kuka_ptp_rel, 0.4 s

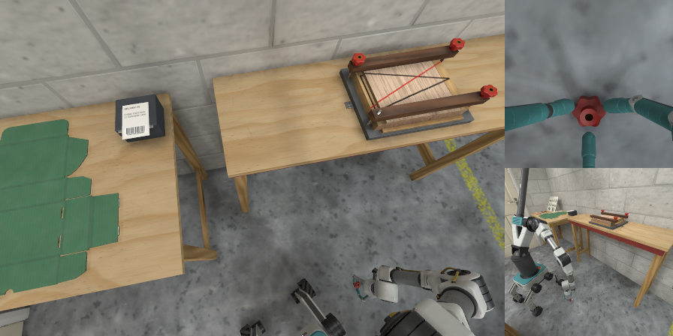R joints 1 54 -48 70 -156 11 33, 60 -432 28, -1 0 -100, -98 -18 1, 36, tips 0 -24 199, 21 12 200, -21 12 199. Torso joints 19. Base. Head -34 69. Camera 494 -40 1443, 30 -20 -93, -56 -83 0

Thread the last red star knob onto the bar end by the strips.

PTP_REL {A1 -0.91, A2 -0.56, A3 1.51, A4 -0.31, A5 0.01, A6 -0.19, A7 -1.14}
GRIP(34.8)
SET_thumb({thumb_x 0.0, thumb_y 1.4, thumb_z 0.0})
